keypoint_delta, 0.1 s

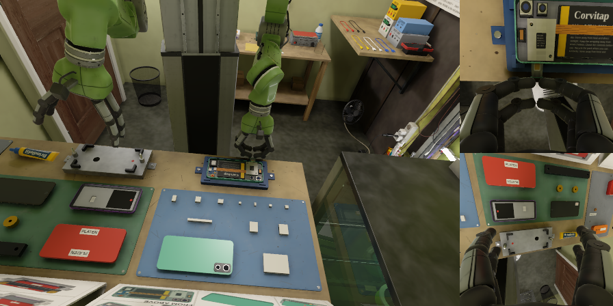R -290 347 405, -32 94 -10, -95 -31 5, 126, tips 18 -74 147, 18 74 147, -18 74 147, -18 -74 147. L 108 549 542, -1 99 -16, -100 0 6, 3, tips 18 10 130, 18 -9 130, -18 -8 130, -18 9 130. Base. Camera 550, 5 71 70, 100 -7 0

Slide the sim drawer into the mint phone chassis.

R500500500t500500500i500500500m500500500r500500500 L500498492503500500494500500t500499501i500499501m500499501r500501501 B500500500
